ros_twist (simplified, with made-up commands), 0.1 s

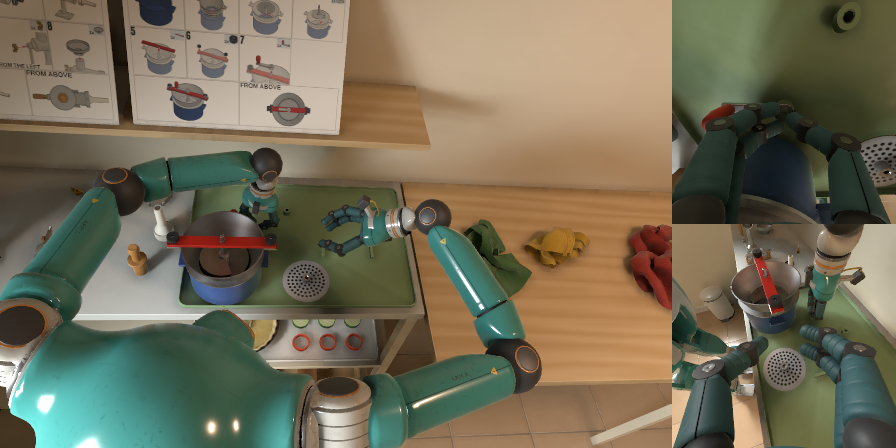R 438 -159 213, 1 83 -56, 100 -2 -1, 35, tips 0 -26 145, 12 26 146, -12 26 147. L 535 28 50, 1 10 -100, -7 -99 -10, 4, tips 0 11 143, 12 -13 145, -12 -7 145. Base. Camera -162 -180 1033, 61 1 -79, 18 -98 13

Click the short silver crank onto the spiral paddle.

right_twist: {linear: {x: 0.000, y: 0.000, z: 0.000}, angular: {x: 0.00, y: 0.00, z: 0.00}}
right_gripper: {position: 0.035}
right_thumb: {thumb_x: 0.000, thumb_y: 0.000, thumb_z: 0.000}
right_index: {index_x: 0.000, index_y: 0.000, index_z: 0.000}
right_middle: {middle_x: 0.000, middle_y: 0.000, middle_z: 0.000}
left_twist: {linear: {x: -0.047, y: -0.036, z: 0.140}, angular: {x: 0.10, y: -0.10, z: -0.72}}
left_gripper: {position: 0.000}
left_thumb: {thumb_x: 0.000, thumb_y: 0.000, thumb_z: 0.000}
left_index: {index_x: 0.000, index_y: 0.000, index_z: 0.000}
left_middle: {middle_x: 0.000, middle_y: 0.000, middle_z: 0.000}
cmd_vel: {linear: {x: 0.000, y: 0.000}, angular: {z: 0.00}}
